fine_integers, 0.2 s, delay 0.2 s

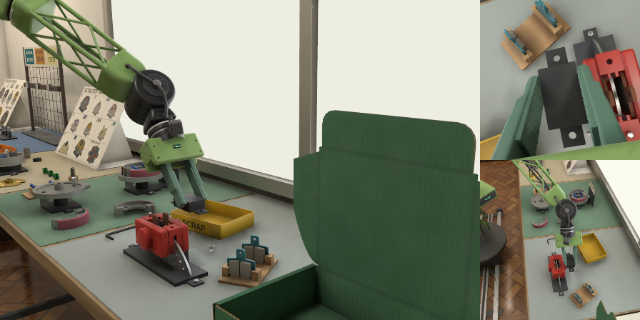R 1059 -43 115, 45 -42 -79, -68 -73 0, 35. Base. Camera 1285 -922 395, -15 97 -21, 99 15 -2
105944,-4271,11450,25772,-10078,8796,3514,0,0,0

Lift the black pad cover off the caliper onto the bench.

113639,1137,6996,25771,-10052,8876,0,-2,-10,-3
